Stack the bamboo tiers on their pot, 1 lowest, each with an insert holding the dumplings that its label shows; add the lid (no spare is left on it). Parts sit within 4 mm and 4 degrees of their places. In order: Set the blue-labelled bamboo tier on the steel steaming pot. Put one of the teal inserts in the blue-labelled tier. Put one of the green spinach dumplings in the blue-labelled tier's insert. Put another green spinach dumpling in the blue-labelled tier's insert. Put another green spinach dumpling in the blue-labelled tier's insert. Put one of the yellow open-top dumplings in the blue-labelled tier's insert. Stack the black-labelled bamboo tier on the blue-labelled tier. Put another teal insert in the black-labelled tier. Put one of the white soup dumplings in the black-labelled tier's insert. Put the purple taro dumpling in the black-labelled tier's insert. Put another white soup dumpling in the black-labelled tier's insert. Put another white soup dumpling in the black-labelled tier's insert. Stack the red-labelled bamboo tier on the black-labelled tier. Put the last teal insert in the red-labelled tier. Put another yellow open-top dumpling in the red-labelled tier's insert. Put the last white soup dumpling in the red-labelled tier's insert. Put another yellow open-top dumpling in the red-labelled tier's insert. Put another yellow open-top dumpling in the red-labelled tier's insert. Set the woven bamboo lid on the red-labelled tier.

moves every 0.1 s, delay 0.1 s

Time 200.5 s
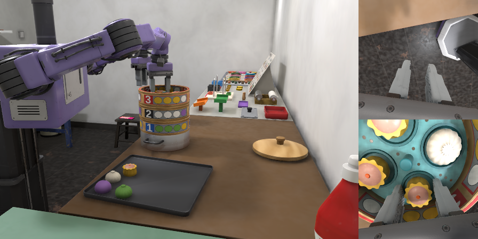C516 R482557544500600500404500471050e462500462 L456555603500600500444500417028e388534639

R499492499
R499484500
R500471500
R500461500e492484503
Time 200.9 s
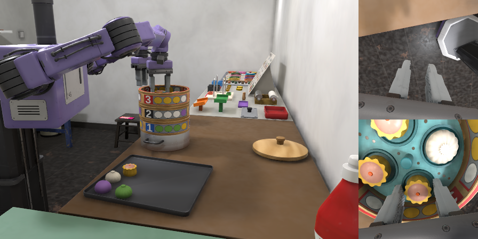C516 R481554544500600500404500471050e461499462 L456555603500600500444500417028e388534639

R500461500
R499470500
R500483500
hold
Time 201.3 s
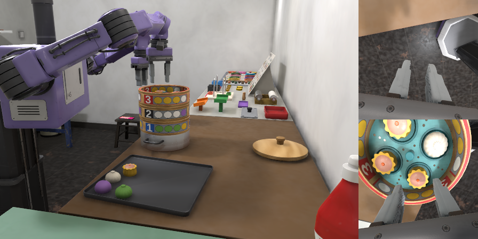C516 R481542544500600500404500471050e458494463 L456555603500600500444500417028e388534639

hold
hold
B500500501
B502500507
B504500518
